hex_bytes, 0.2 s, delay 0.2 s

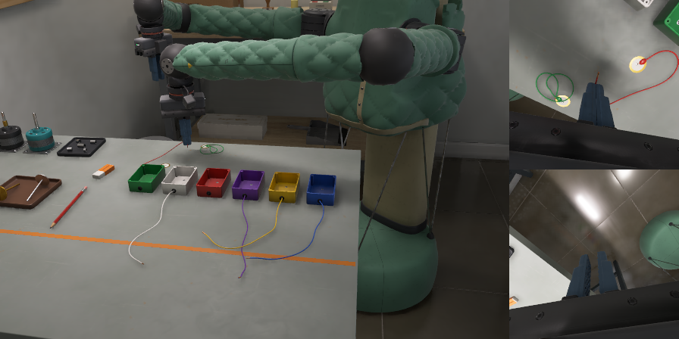R -314 425 1475, 0 100 -1, 66 0 75, 12. L -199 518 1191, 1 100 0, -99 0 -13, 0. Camera 569, -2 46 89, 100 4 0

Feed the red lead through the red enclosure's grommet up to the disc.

8008067FC800800801E409C76D67A97F17FD90DFFF
